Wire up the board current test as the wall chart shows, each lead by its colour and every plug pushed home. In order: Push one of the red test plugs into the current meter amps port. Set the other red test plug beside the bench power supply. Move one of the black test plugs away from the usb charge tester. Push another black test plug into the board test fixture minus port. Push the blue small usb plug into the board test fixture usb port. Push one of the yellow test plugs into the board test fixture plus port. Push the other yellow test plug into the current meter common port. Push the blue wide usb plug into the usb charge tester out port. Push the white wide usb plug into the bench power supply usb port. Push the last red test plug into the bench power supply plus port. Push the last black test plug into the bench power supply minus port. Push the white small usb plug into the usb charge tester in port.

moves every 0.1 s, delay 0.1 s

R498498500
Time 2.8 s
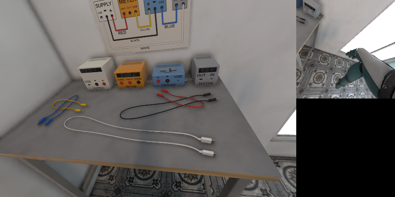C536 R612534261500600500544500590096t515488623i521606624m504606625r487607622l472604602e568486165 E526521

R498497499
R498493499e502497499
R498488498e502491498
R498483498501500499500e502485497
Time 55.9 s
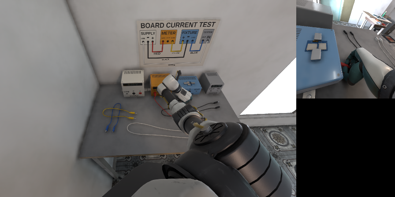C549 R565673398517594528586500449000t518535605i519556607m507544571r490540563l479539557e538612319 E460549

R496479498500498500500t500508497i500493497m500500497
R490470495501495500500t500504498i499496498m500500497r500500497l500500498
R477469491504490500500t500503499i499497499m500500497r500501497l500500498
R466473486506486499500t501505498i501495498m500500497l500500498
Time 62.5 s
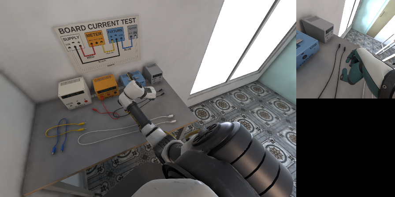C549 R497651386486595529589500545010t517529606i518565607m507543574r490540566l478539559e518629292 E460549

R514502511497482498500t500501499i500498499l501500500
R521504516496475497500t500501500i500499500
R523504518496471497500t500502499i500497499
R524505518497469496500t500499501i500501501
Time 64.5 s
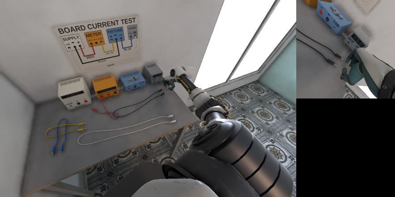C549 R535663416499600500438500578009t517530607i518564608m507543574r490540566l479539559e560603319 E460549

hold
hold
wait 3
R500498498500500499500
hold
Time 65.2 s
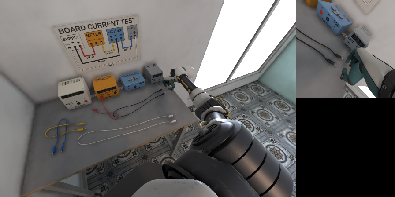C549 R536663416499600500438500578009t517530607i518564608m507543574r490540566l479539559e560603319 E460549

hold
hold
R492502491
R484507484
R479510480
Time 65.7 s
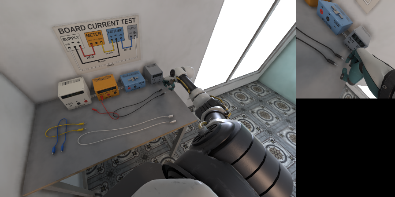C549 R535663415500600500438500578009t517530607i518564608m507543574r490540566l479539559e561603318 E460549

R480510480
R484509485
R490507490
R494507494
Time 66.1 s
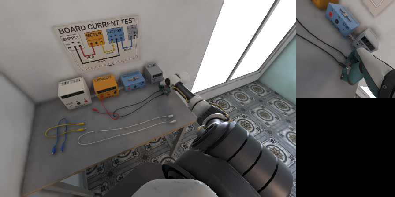C549 R527668408500600500438500578009t517530607i518564608m507543574r490540566l479539559e562608313 E460549

R496508496
R498508498
R499506498
R500503499
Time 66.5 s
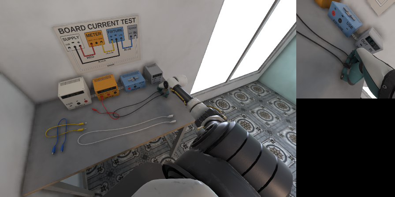C549 R525672407500600500438500578009t517530607i518564608m507543574r490540566l479539559e560610312 E460549

hold
Rt501500499
Ri500501500
hold
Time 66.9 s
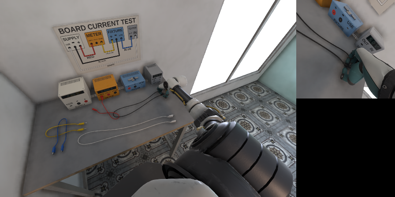C549 R526673407500600500438500578008t517530607i518563608m507543574r490540566l479539559e559611312 E460549

R500500498t500505500i500496500
Ri500496501
hold
Ri501496501
